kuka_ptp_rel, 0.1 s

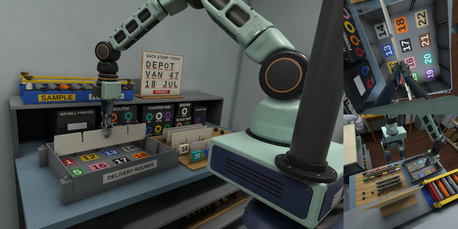R joints -8 47 21 87 -21 50 -57, 554 211 910, 1 0 -100, -100 -6 -1, 3. Torso joints 392. Base. Camera -196 522 1171, 75 -62 -23, -62 -78 9

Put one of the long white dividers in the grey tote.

PTP_REL {A1 -0.12, A2 0.53, A3 -0.19, A4 0.11, A5 -0.20, A6 -0.65, A7 0.15}
GRIP(0.0)
